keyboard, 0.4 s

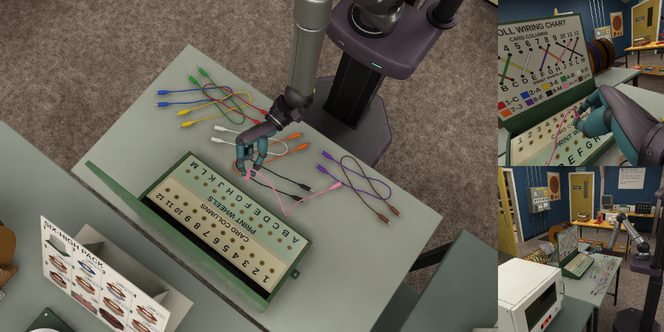R -9 1154 377, -11 55 -83, -98 -22 -1, 1, tips 16 35 124, 16 57 126, 7 45 63, -10 43 56, -22 42 51. Base. Camera 2192, -1 95 32, 100 1 0

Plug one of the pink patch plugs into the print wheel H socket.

> a41 f75 s10 x1 thumb 0 3 -1 index 0 -2 -1
